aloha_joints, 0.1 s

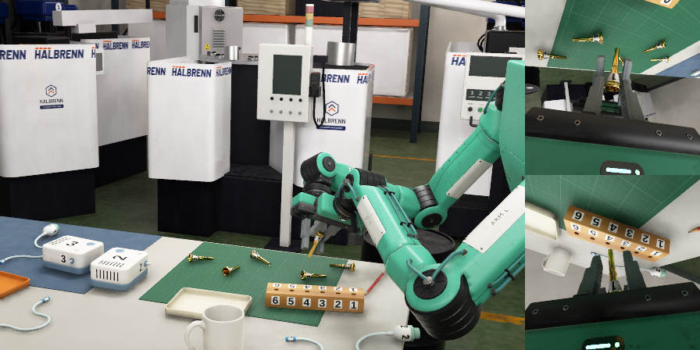R joints 29 21 -28 99 66 -88 -80, 569 -70 111, 1 65 -76, -87 -37 -33, 30. L joints 44 24 -63 113 36 -65 -6, 552 -59 151, 44 -57 -70, 90 29 33, 23. Torso joints 751. Base. Camera 528 1440 647, 11 -97 -24, -99 -12 3
[0.768, 0.414, -1.105, 1.968, 0.626, -1.128, -0.098, 0.21, 0.500, 0.364, -0.494, 1.734, 1.156, -1.544, -1.401, 0.27, 0.751, 0.000, 0.000, 0.000]

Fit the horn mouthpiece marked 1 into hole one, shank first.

[0.768, 0.414, -1.105, 1.968, 0.626, -1.127, -0.098, 0.00, 0.498, 0.363, -0.481, 1.738, 1.156, -1.556, -1.405, 0.27, 0.752, 0.000, 0.000, 0.000]
